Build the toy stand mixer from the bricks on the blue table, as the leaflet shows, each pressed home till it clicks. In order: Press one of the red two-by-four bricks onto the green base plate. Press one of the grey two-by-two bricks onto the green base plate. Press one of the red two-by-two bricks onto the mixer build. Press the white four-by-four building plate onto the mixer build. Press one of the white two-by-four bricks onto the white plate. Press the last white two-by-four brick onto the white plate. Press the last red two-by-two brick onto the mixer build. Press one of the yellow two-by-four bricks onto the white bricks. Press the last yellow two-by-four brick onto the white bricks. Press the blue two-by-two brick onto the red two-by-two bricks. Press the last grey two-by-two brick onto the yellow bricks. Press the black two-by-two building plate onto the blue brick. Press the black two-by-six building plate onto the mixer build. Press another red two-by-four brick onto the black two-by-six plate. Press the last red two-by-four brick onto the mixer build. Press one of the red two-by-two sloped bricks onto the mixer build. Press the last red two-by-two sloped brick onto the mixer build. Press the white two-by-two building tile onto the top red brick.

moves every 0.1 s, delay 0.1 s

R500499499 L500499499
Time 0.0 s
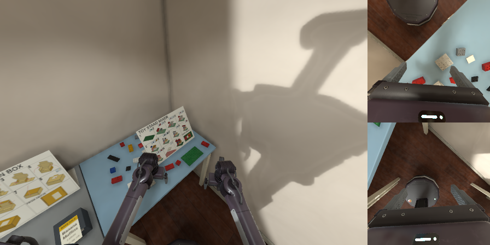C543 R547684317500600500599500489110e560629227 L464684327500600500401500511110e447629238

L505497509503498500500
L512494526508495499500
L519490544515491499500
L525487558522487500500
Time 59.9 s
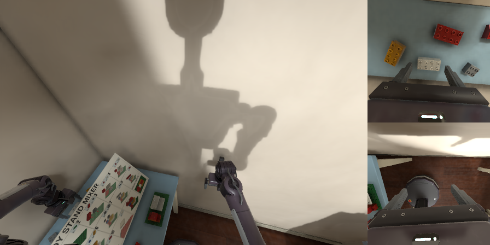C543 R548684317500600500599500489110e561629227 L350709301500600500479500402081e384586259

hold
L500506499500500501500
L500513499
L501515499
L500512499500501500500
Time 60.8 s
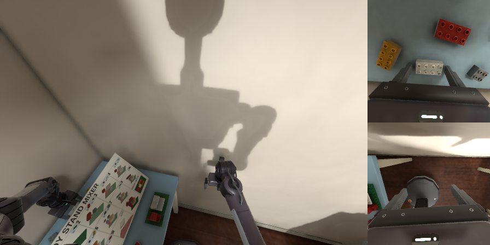C543 R548684317500600500599500489110e561629227 L349716301500600500478500402081e390594265

hold
hold
L502499499500500501469
hold
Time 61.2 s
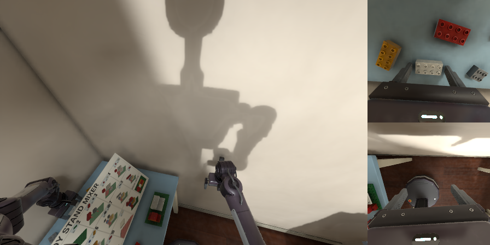C543 R548684317500600500599500489110e561629227 L349716301500600500479500402081e390594265

L501498498
hold
hold
hold
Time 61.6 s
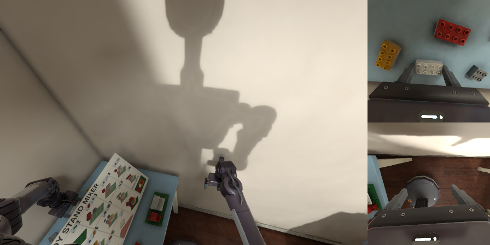C543 R548684317500600500599500489110e561629227 L349716301499600500479499402063e390594264

hold
hold
L502492498
L502481498500501500500
L504467499500507499500
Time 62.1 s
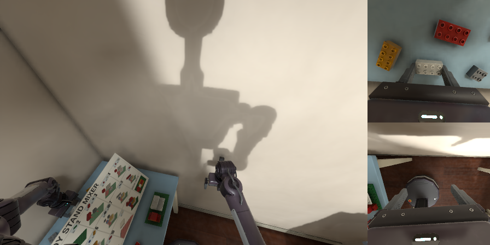C543 R548684317500600500599500489110e561629227 L349715301499600500478499402063e388593263

L509454501500515499500
L513445503500522500500
L518440504500527500500
L521437505500530499500
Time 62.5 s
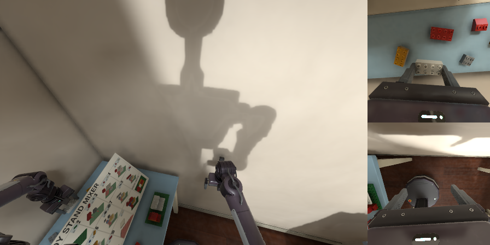C543 R548684317500600500599500489110e561629227 L352697302499600500459499409063e378574254

L522437505500531499500
L522437506500532499500
L522437506500533499500
L526439505500533500500
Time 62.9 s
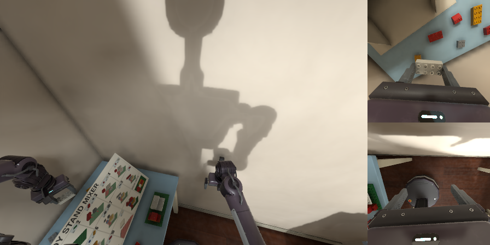C543 R548684317500600500599500489110e561629227 L361670305499600500422500437063e374550250

L533443503500534500500
L541449502499535499500
L550458501499536499500
L557469500500536500500e505486499
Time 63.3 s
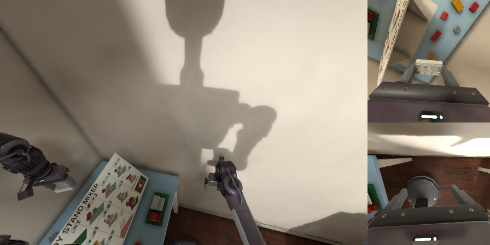C543 R548684317500600500599500489110e561629227 L375645307500600500401500484063e376532245

L562482499500534500500e501498505
L564497497500532499500
L563510497500531499500
L556517497500527500500
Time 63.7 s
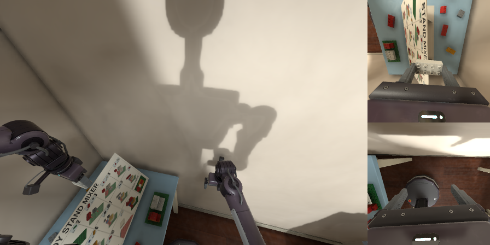C543 R548684317500600500599500489110e560629227 L401637307500600501406500535063e377531247

L542518498500521500500
L531517498500516500500e499570509
L529516497500514500500e505556512
L534522498500517500500e510545520
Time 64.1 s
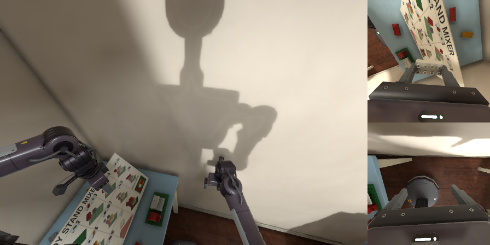C543 R548684317500600500599500489110e560629227 L420645306500600500424500565063e374557252

L541532499500522500500e515544526
L546540499500525500500e520543529
L546545499501527500500e522535530
L545547499501527500500e524527532
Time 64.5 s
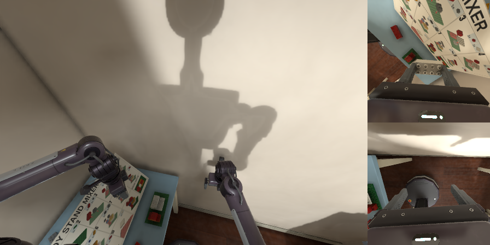C543 R548684317500600500599500489110e560629227 L437659306500600499448501586063e380577263

L543547499501527500500e528527530
L543547499501526500500e531530524
L542547498500526500500
L539544498500524500500
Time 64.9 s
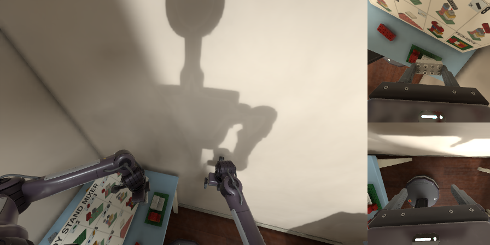C543 R548683317500600500599500489110e560629227 L456680306500600500487500599063e392589275

L532537499501518499500
L522528499501512499500e520518502
L511518498500506500500e512512499
L504510498500502500500
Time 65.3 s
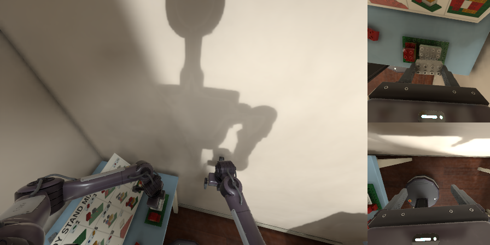C543 R547684317500600500599500489110e560629227 L470697306500600500517500599063e404600279

L501505499
hold
hold
L500500499
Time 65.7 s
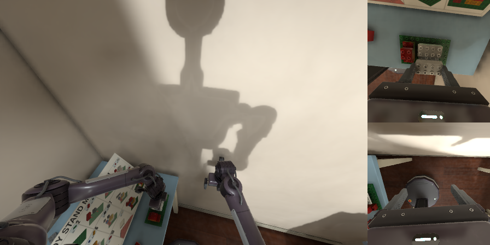C543 R548684317500600500599500489110e560629227 L471700306500600500519500598063e406602279

hold
hold
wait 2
L499499499
hold
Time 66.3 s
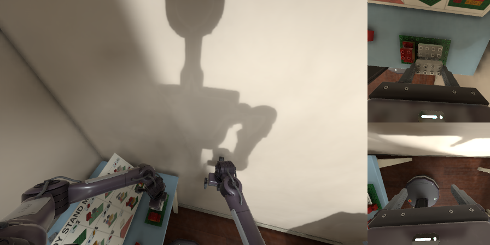C543 R548684317500600500599500489110e560629227 L471700306500600500518500598063e406602279

L500500499
hold
hold
L501504499500501500500
L501509499
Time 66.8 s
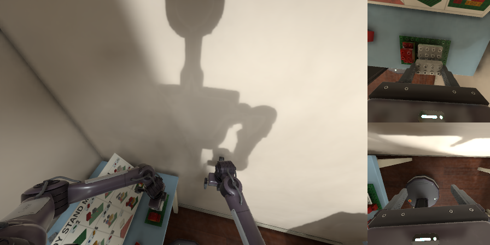C543 R548684317500600500599500489110e560629227 L471700306500600500518500598063e406602279

L500512499
L500511499
L499506499
L499501500
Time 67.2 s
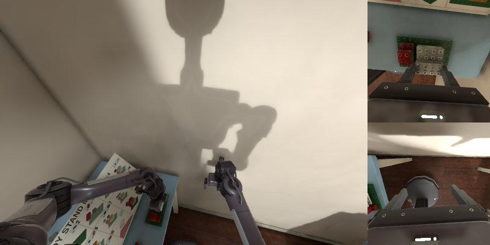C543 R548684317500600500599500489110e560629227 L471705306500600500519500598063e407603279

L499500500
L499501499
L500503499
L500505499
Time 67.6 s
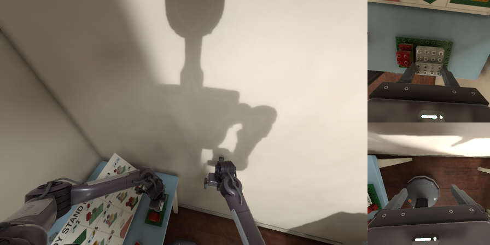C543 R548684317500600500599500489110e560629227 L470706306500600500519500598063e407603279

L501508499
L500511499
L500511499
L500508499
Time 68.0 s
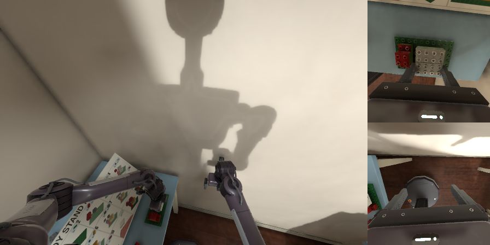C542 R548684317500600500599500489110e560629228 L470708306500600500519500598063e408604279

L500504499
L500500499
hold
L500499499
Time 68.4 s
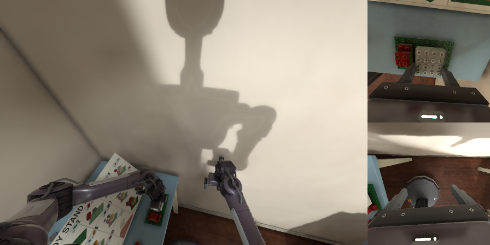C543 R548684317500600500599500489110e560629227 L470708306500600500519500598063e408604279

hold
hold
L500499499500500500510
L500499499500500500507
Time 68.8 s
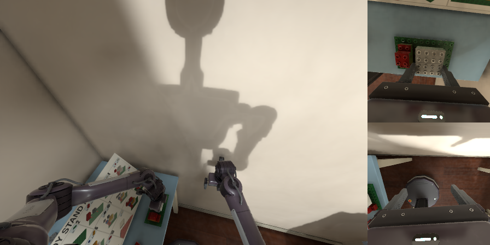C543 R548684317500600500599500489110e560629227 L470708306500600500519500598063e408604278

hold
hold
L501498499
L501487499
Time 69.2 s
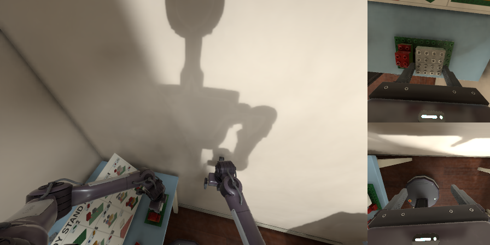C543 R548684317500600500599500489110e560629227 L470708306500600500519500598070e408604278

L498476497500501500500
L487473485500504500500
L474475471500506500500
L465477460500509500500
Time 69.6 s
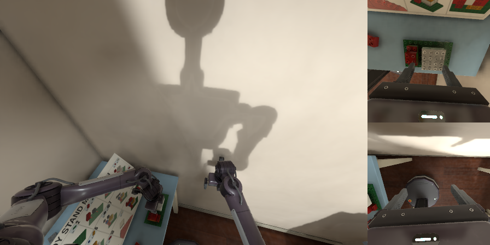C543 R547684317500600500599500489110e560629227 L466698301500600500523500597070e402601277

L459479453500511500500
L457479450500511500500
L458479450500512500500
L459480450500512500500
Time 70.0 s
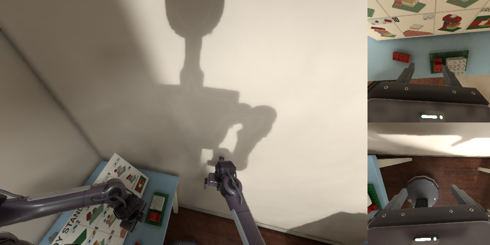C543 R548684317500600500599500489110e560629227 L449689282500600500538499592070e385586265

L460480450499512500500
L460480450499513500500
L460481450500513500500
L460481448500514500500
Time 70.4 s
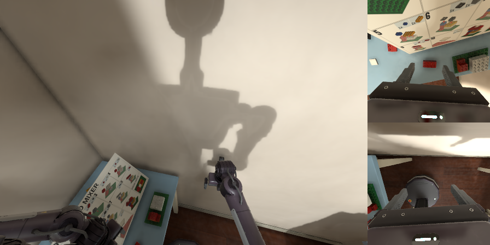C543 R548684317500600500599500489110e560629227 L430680260500600499555500583070e374561251

L460482450501516500500e503444483
L457484453501518500500
L453488457501519500500
L446495463500522500500
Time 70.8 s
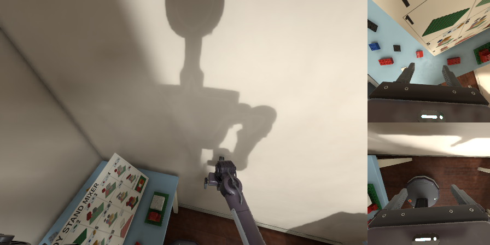C542 R548684317500600500599500489110e560629228 L411673239500600500574500567070e375537244

L441503473500526500500
L439512484500527500500
L439520493500525500500
L441527502500524500500
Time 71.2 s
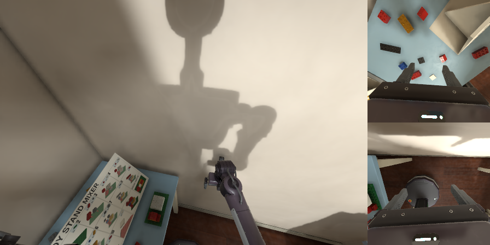C543 R548684317500600500599500489110e560629228 L385676230500600500594500535070e376532245

L443531507500523500500
L445533510500522500500
L445534511500521501500
L445534512500520501500
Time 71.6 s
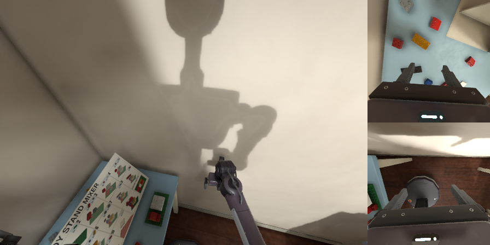C543 R548684317500600500599500489110e561629228 L360690233501600500600499500070e374545246

L447533511500519501500
L455530510501516501500
L465525508501512501500
L478517505500507501500
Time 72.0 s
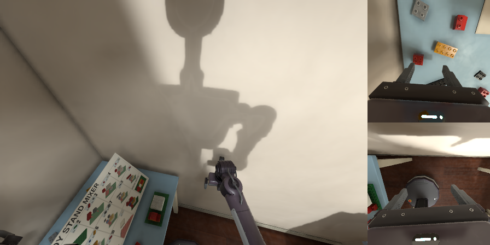C543 R548684317500600500599500489110e561629228 L339704238501600500596499474070e375565247

L489510502500503502500
L496504500
hold
L500499499500500500500
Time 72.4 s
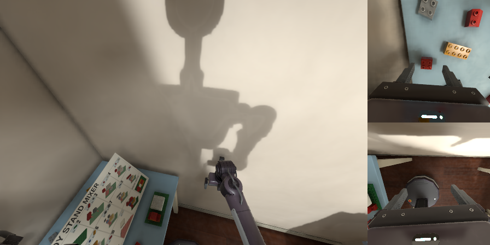C543 R548684317500600500599500489110e561629228 L334709239500600500595500469070e376574246

hold
hold
hold
hold
L502499500
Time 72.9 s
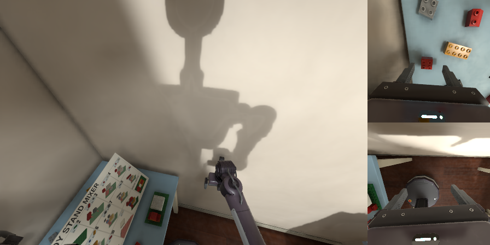C543 R548684317500600500599500489110e561629228 L334709239500600500595499469070e376575246

hold
hold
L501499499
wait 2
L501506499500500500492
L501514498
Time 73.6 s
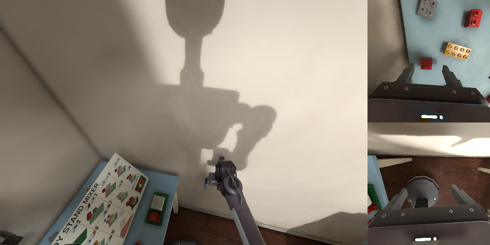C543 R548684317500600500599500489110e561629228 L334709240500600500595500469070e376574246

L501516498501499501500
L500512499
L501506499
L501501499500500500500
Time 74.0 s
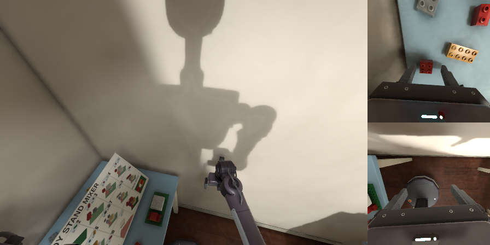C543 R548684317500600500599500489110e561629228 L334715239500600500595500470062e379582245

hold
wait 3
L501499499500500500460
L501499499500500500460
L501499499500500500460
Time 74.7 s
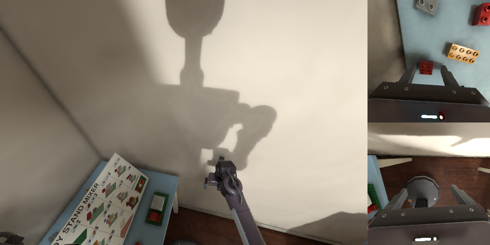C543 R548684317500600500599500489110e561629228 L334716239500600500595500470062e379583245

hold
L501499499500500500465
hold
hold
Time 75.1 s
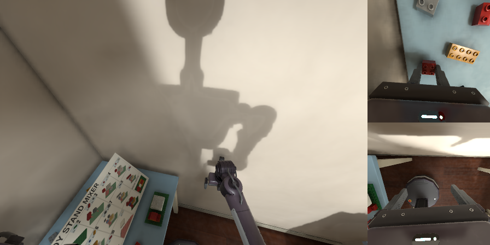C543 R548684317500600500599500489110e561629228 L334716239500600500595500470031e379583245

hold
L501492499
L502480499
L509468497
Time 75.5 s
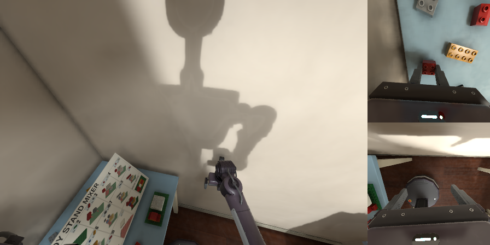C543 R548684317500600500599500489110e561629228 L334713239500600500595500470031e379581245

L524460493500499500500
L536457490500498500500
L546457488500497499500
L553458486500497499500
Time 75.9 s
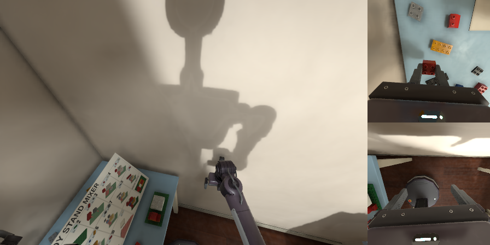C543 R548684317500600500599500489110e561629228 L345696236499600500596501472031e374559247

L555459485500497499500e504452496
L555460486500497499500
L557463487500497499500
L560468488500498499500
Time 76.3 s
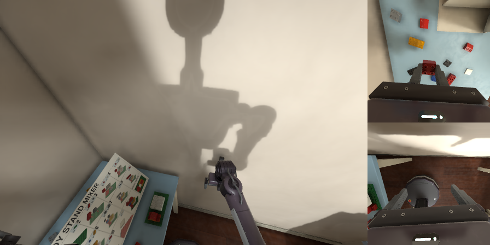C543 R548684317500600500599500489110e561629228 L368678230499600500597501476031e375537246

L564476494501498499500
L566485500500498500500
L566496509500498500500
L564506518500498499500
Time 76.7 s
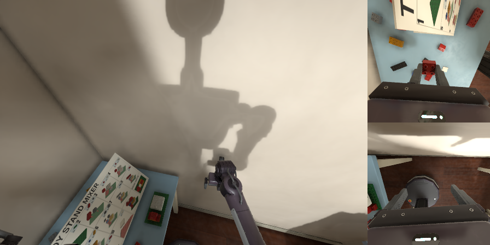C543 R548684317500600500599500489110e560629228 L396669229499600500598501479031e378528246

L560513527
L555518533
L551520539500499500500
L548520543
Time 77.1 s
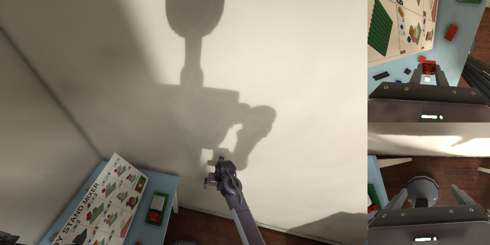C543 R548684317500600500599500489110e560629228 L421676242500600500598500481031e374542246

L545520547
L543520549
L541520549e518562529
L541520548
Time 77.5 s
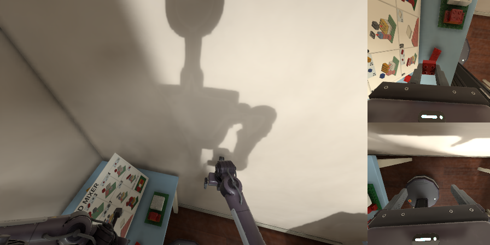C543 R548684317500600500599500489110e560629228 L441685263501600500598500482031e375568252

L541520548
L539519545
L533518538
L525516528
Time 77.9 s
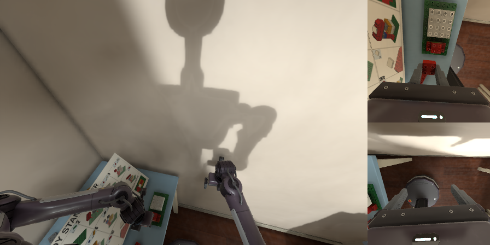C543 R548684317500600500599500489110e560629227 L458694284500600500598500482031e388591266

L515512516
L507508506
L502506501
hold
